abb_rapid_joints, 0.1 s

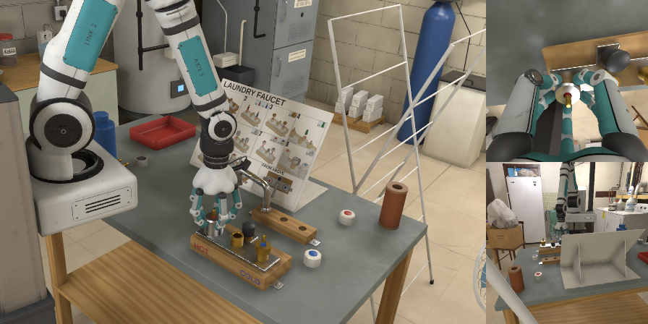R joints 19 16 142 0 22 121, 364 -102 939, 0 0 -100, -76 -64 0, 41, tips 0 -27 146, 27 -9 147, 17 24 146, -16 23 146, -26 -8 147. Torso joints 756. Base. Camera -242 -914 1609, 58 68 -45, 78 -62 6
MoveAbsJ [18.7,15.9,142.3,0.1,21.9,121.1], vmax, fine, tool0;
g_MoveTo 40.6;
Set_thumb [0.0,-27.3,146.5];
Set_index [27.4,-8.6,146.6];
Set_middle [17.3,23.5,146.4];
Set_ring [-16.3,23.2,145.9];
Set_little [-25.9,-8.3,147.0];
Set_torso [756.2];
Set_base [0.0,0.0,0.0];

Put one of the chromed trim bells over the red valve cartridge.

MoveAbsJ [18.6,15.9,142.3,0.0,21.9,121.2], vmax, fine, tool0;
g_MoveTo 41.3;
Set_thumb [0.0,-28.3,146.4];
Set_index [28.5,-8.6,146.6];
Set_middle [17.4,24.6,146.5];
Set_ring [-16.4,24.3,146.0];
Set_little [-26.9,-8.2,147.1];
Set_base [-0.2,-0.2,0.0];
